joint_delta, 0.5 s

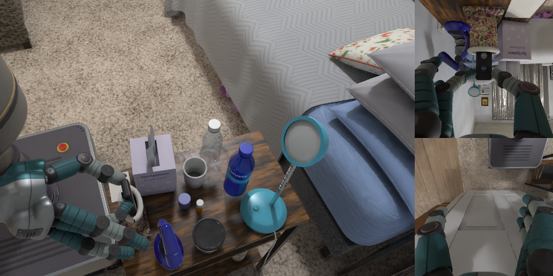R joints 8 32 -12 134 -57 15 -52, 452 -322 304, 0 0 -100, 0 100 0, 202, tips 0 -119 232, 37 116 235, 0 116 235, -37 116 235. L joints -23 86 -14 124 -83 59 116, 361 343 189, 2 87 -50, -100 3 0, 41, tips 0 36 231, 37 -124 232, 0 -33 234, -37 -134 229. Torso joints 241. Camera 701 373 886, -49 25 -83, 36 93 7

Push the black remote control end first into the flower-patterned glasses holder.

Rt500500500i500500500m500500500r500500500 L508530497474491492509485t500477492m500536485r500492494
